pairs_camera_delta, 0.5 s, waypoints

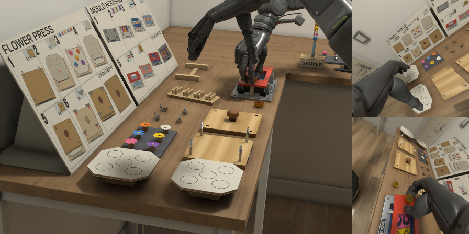R 225 -114 1603, -2 93 37, -62 28 -74, 29, tips 14 25 124, 24 69 125, 6 69 125, -10 40 66, -21 39 60. L 96 -122 1086, -3 93 37, 97 12 -23, 96, tips 15 12 123, 21 -106 124, 4 -106 125, -13 -107 122, -28 -104 102. Base. Camera 1340, 3 -93 -37

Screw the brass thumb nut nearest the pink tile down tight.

R: position x=-2 y=+0 z=-1 rotation rx=+1.9 ry=-57.1 rz=-22.5 grip=+1 thumb thumb_x=+0 thumb_y=+0 thumb_z=+0 index index_x=+0 index_y=-1 index_z=+0 middle middle_x=+0 middle_y=-1 middle_z=+0 ring ring_x=+0 ring_y=+0 ring_z=+0 little little_x=+0 little_y=+0 little_z=+0 | L: position x=+0 y=-1 z=+0 rotation rx=+0.0 ry=+0.0 rz=+0.1 | base forward=+0 left=+0 turn_left=+0.0
